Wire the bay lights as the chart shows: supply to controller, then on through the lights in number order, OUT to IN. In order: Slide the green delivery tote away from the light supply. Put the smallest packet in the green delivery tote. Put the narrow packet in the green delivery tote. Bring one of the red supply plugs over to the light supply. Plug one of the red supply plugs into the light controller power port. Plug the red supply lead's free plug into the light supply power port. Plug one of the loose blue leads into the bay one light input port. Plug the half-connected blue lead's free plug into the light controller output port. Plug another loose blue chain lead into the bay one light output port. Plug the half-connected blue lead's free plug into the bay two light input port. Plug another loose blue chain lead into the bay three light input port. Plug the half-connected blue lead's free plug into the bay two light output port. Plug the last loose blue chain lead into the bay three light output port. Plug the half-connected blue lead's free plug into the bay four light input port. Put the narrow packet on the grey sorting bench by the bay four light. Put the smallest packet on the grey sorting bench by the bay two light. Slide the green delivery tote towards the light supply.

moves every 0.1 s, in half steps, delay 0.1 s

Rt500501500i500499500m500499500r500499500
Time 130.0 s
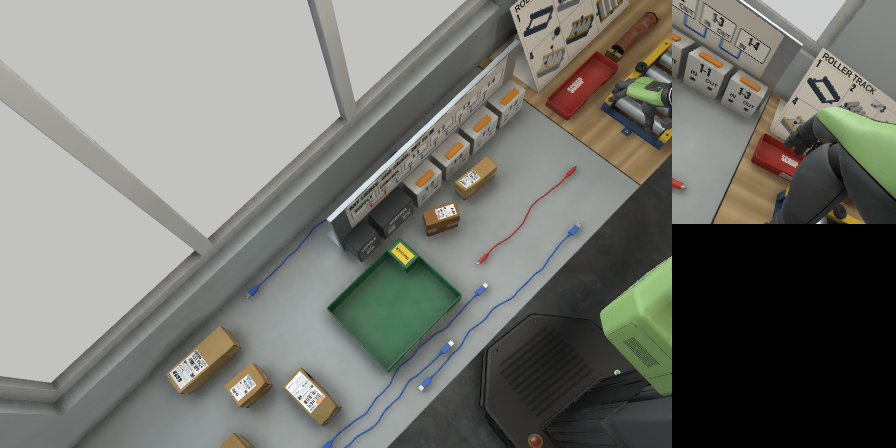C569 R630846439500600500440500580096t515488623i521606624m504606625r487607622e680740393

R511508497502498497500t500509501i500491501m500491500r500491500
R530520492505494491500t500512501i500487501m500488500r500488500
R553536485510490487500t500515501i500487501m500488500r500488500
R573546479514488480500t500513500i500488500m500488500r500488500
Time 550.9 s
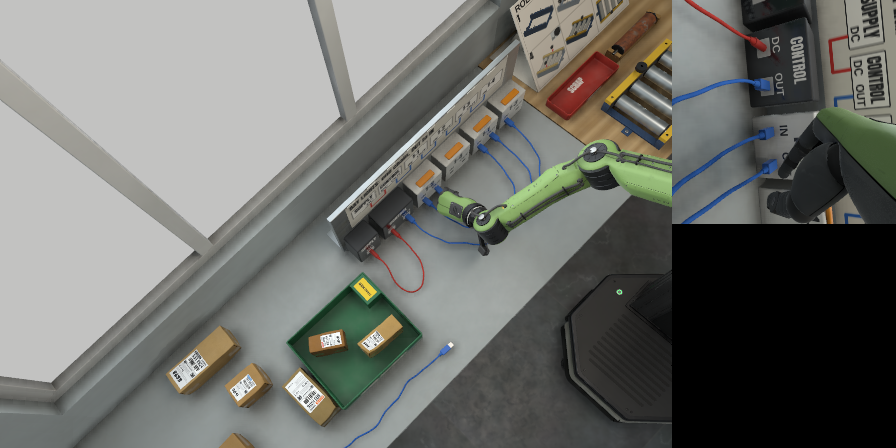C569 R522884402521574563406499533008t515530624i515564626m507543574r490540566e597818387

R535498484502538492500
R538496483503538490500
R539498481502540489500
R540500480503540490500
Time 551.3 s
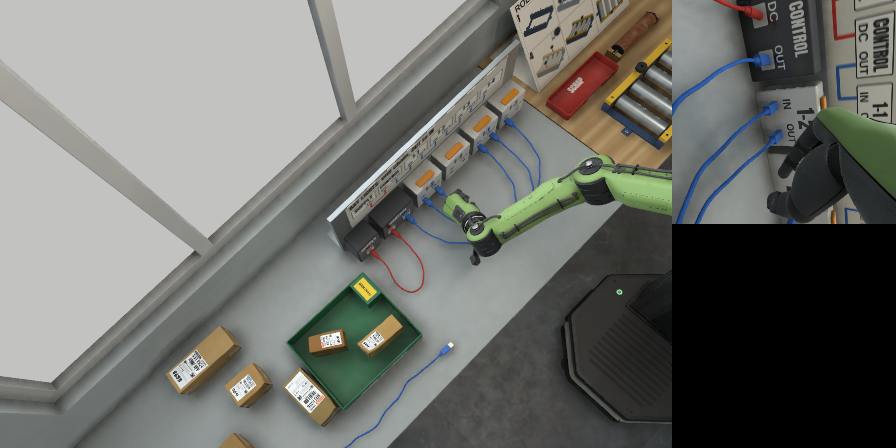C569 R530884398542572556418503557008t515530624i515564626m507543574r490540566e595821380

R541500478503538490500
R541498478503534490500
R538500479503530490500
R531500483502524492500
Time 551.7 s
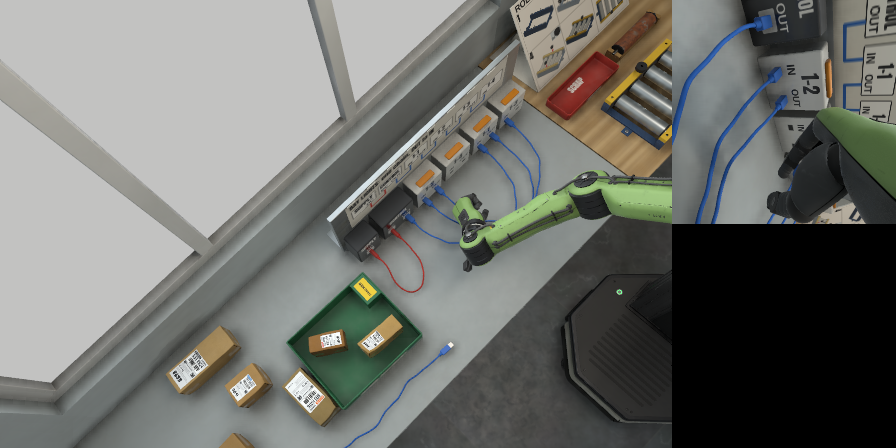C569 R539884393559568544436507577008t515530624i515564626m507543574r490540566e592824373

R523500488501516494500
R510498494502508497500
hold
hold
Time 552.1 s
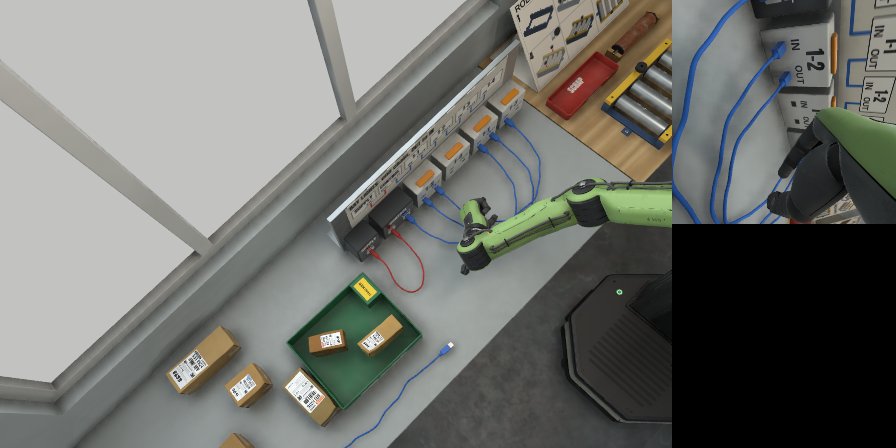C569 R543884390566565538444508583008t515530624i515564626m507543574r490540566e592824371

R500500500
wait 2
B503500504
B510500515
B521501532
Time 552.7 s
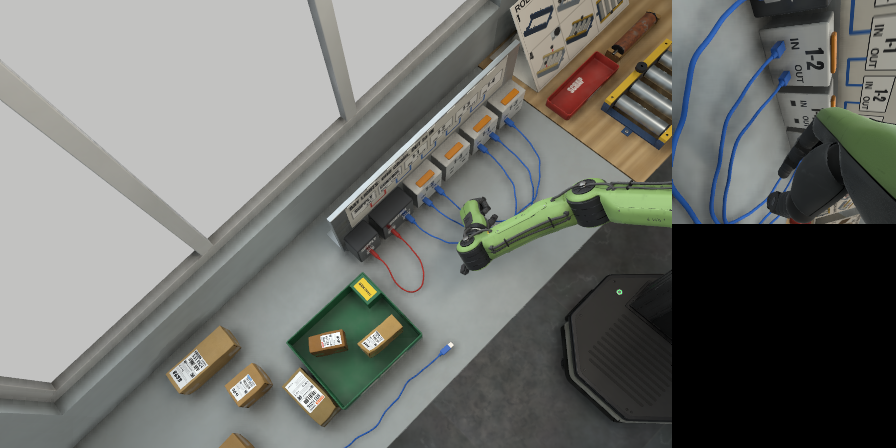C569 R542884389566565538444508582008t515530624i515564626m507543574r490540566e590824369

R497500493 B532501550
B541502563
R498500492501500498500 B547503572
B549504575
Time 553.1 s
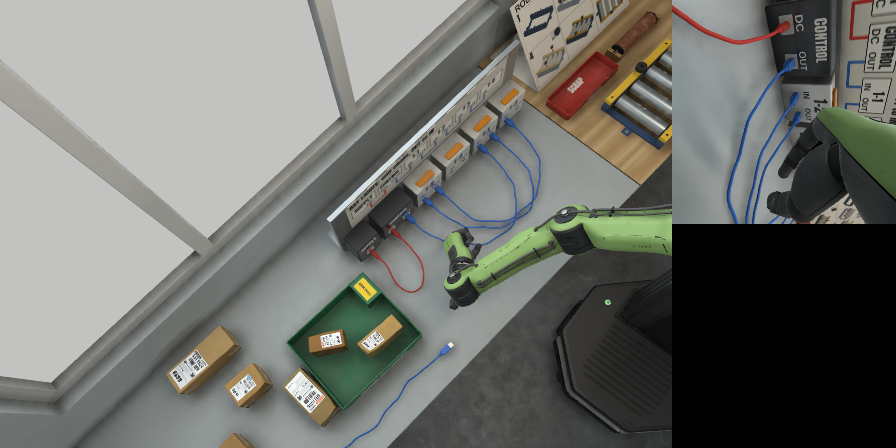C569 R524884358560565547433508574008t515530624i515564626m507543574r490540566e573824342

B548504572
B544503565
B537502554
B528502541
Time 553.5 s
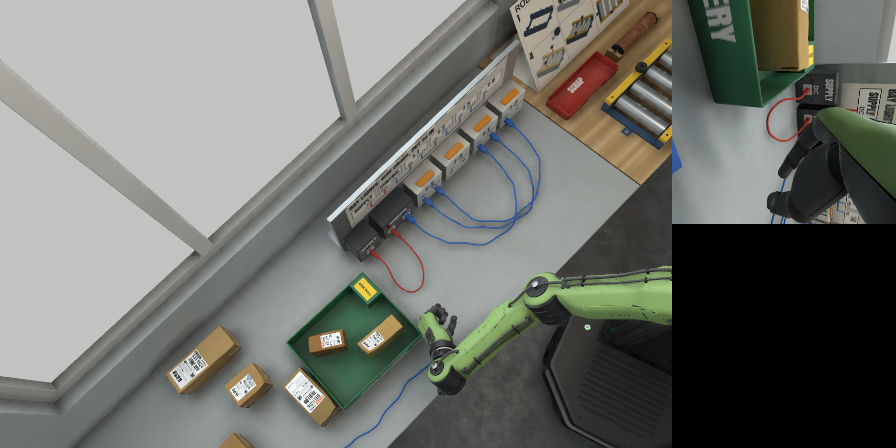C569 R507884311549565558420508559008t515530624i515564626m507543574r490540566e559824307

B516501524
R501498505
R502498508
R500500507
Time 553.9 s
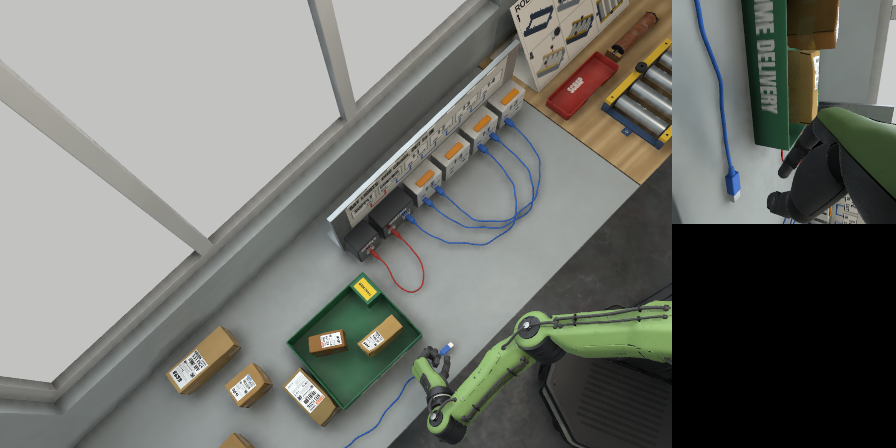C569 R504884296546564561416508554008t515530624i515564626m507543574r490540566e557824298

hold
hold
hold
hold
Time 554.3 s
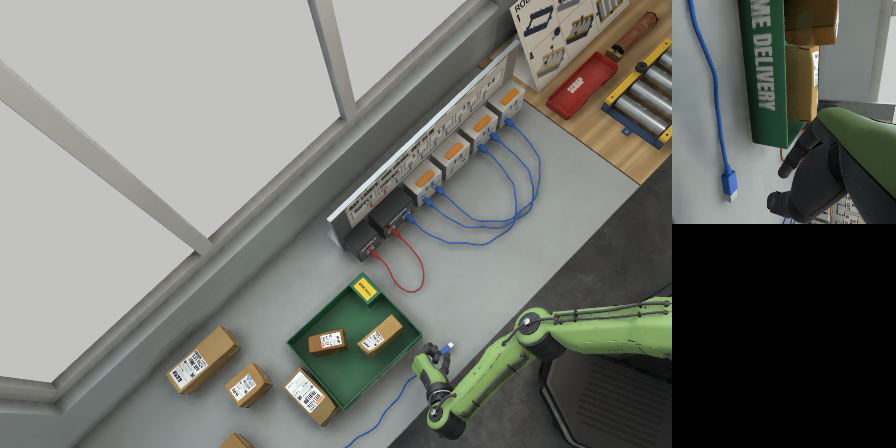C569 R504884297546565561416508554008t515530624i515564626m507543574r490540566e557824299

hold
R502510504498506503500t500496500i500503500
R504524505498514508500
R508538507497522512500i500503500
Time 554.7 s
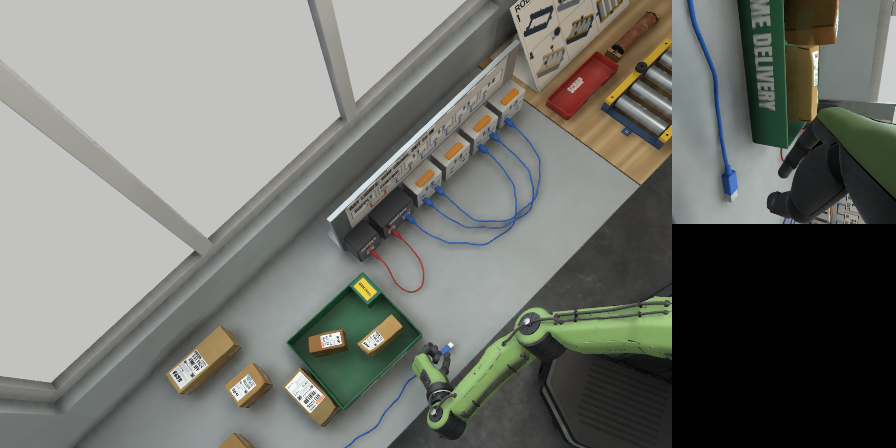C569 R504886297546566559418507556011t515528624i515565625m507543574r490540566e557825297

R508544510496524514500
R508544510495524516500
R507540509496520514500
R506532506496514511500
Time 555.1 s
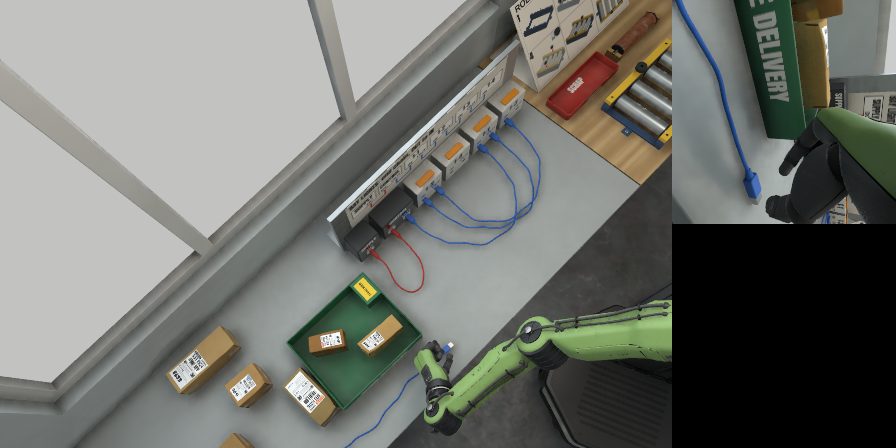C569 R506894299549572550428501569014t515526624i515567626m507543574r490540566e557826292

R505526503498510508500
R503520502497504505500
R502518501498500503500
R502510501
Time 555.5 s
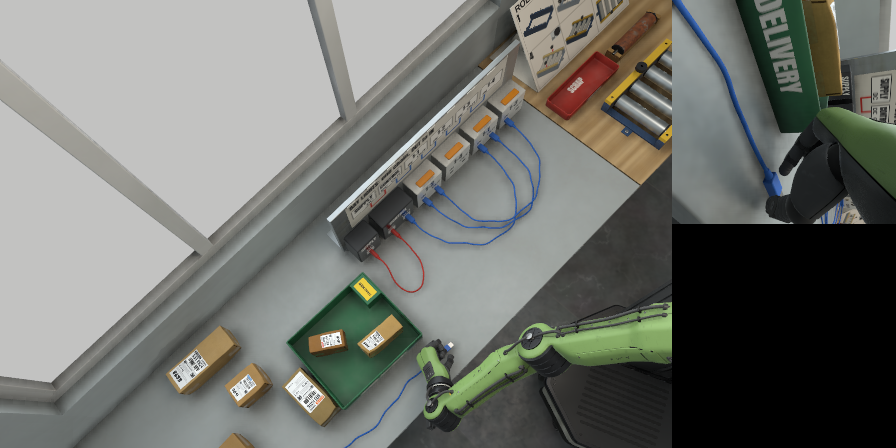C569 R507900299548575545432499573014t515526624i515567626m507543574r490540566e558826291

R500504500499500502500
hold
hold
Rt500505500i500495500
Rt500506500
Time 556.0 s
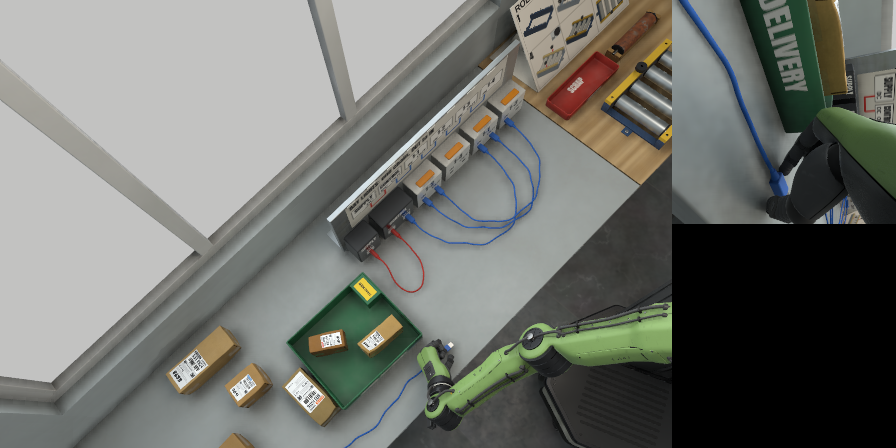C569 R507901300547576545432499573014t515526624i515567626m507543574r490540566e558826291

Rt500506500i500494500
Rt501505500i501494500
Rt501505500i501494500
Rt500503500i500497500
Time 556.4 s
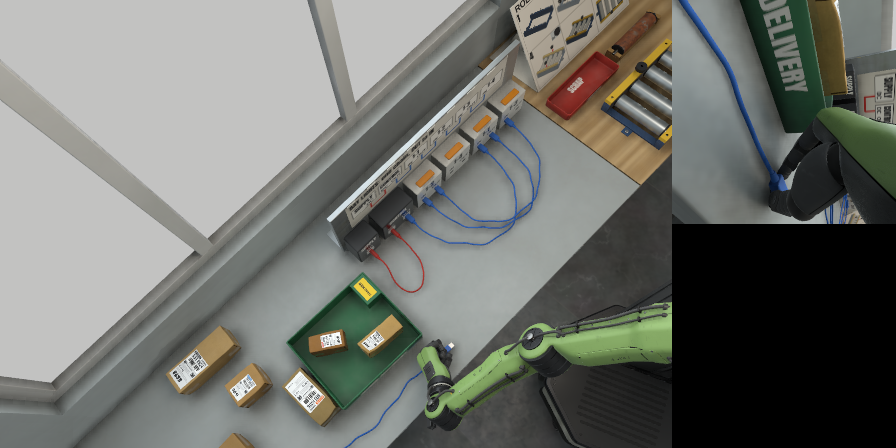C569 R507901300547576545432499573004t515533625i516561626m507543574r490540566e558826291

Rt501506498i501492497m500500499r500500499
R500488500502500497500t501512496i502487495m500500497r500500497
R500474500505498496500t501510496i502490496
R499470502506492494500t501508498i501493498m500500497r500500497
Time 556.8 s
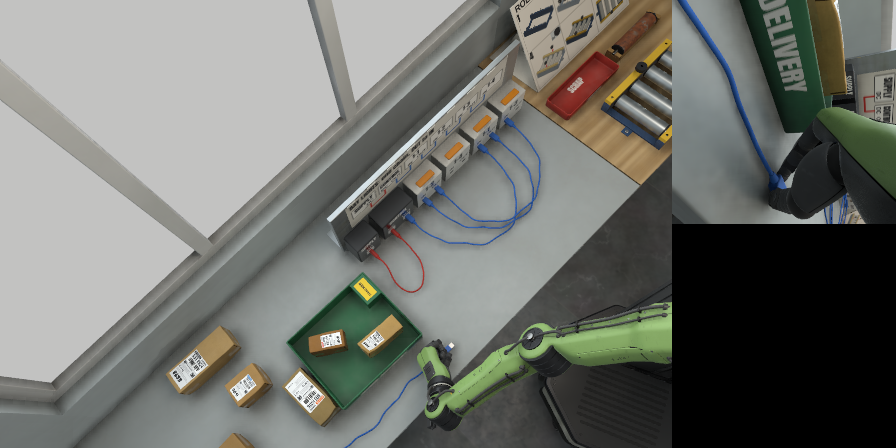C569 R507899300548575546432499573003t515533625i516558625m507543572r490540564e558826291

R501476505505484491500t501508498m500500497r500500497
R501482510504474489500m500500497
R502484513504468489500m500500497r500500497
R503486514504464489500
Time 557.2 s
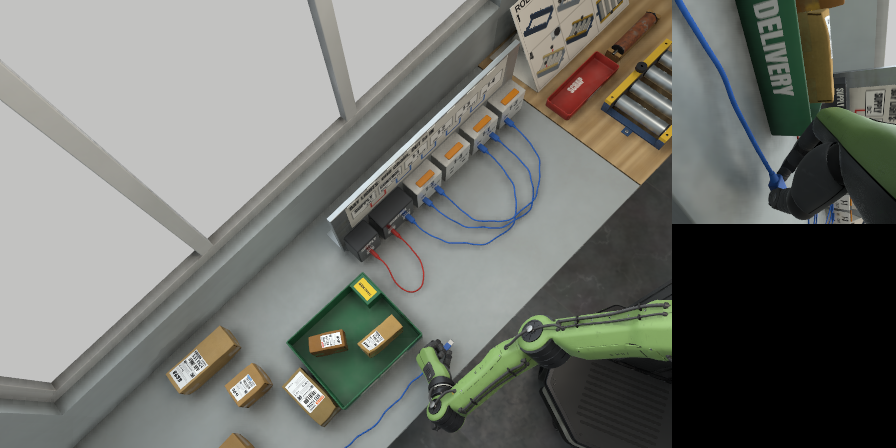C569 R507894301546570555422501563003t515534624i516559626m507544569r490540561e559827299

R503486514504464489500m500500497r500501497
R503484514504464489500
R505484515506466490500
R508484514507464488500m500501498r500501499
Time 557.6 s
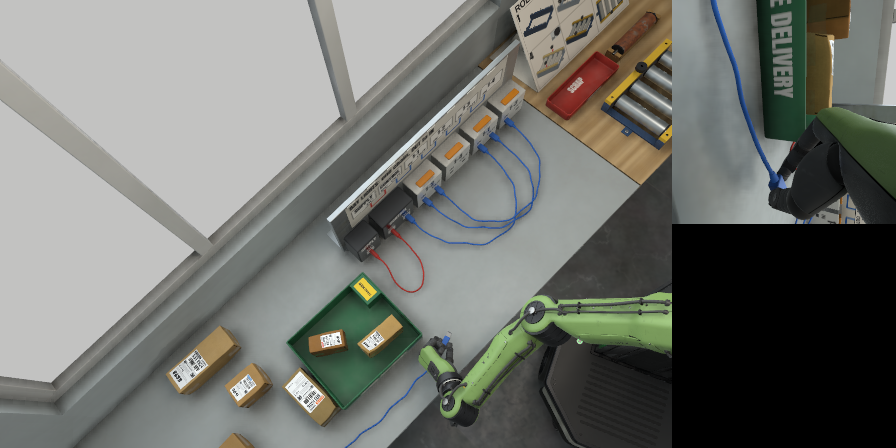C569 R507891304535565568409506541003t515534624i516559626m507544566r490541558e561826310

R510484515507464488500
R511484513509464489500
R511484513508466491500
R512482512508466491500
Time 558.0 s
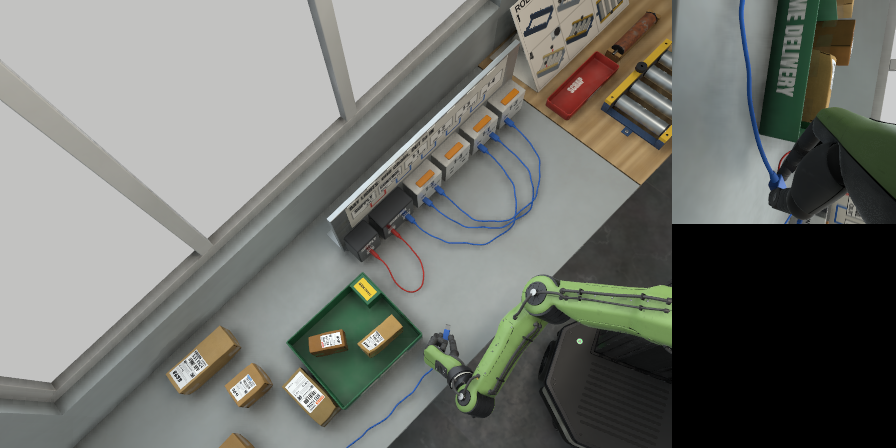C569 R508887308521559578402512517003t515534624i516559626m507545564r490542557e563823321

R515484509509466489500
R519484507509464489500
R520484505509464489500
R524482503509466489500
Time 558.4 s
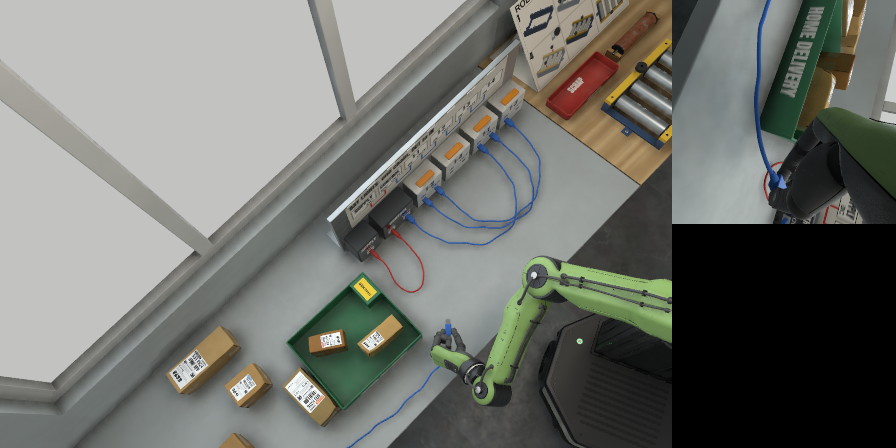C569 R511884310504553585402519493003t515534624i516559626m507545564r490542557e563817330

R529482499508466486500
R532482493508466486500
R536484491505466487500
R536486487503470488500
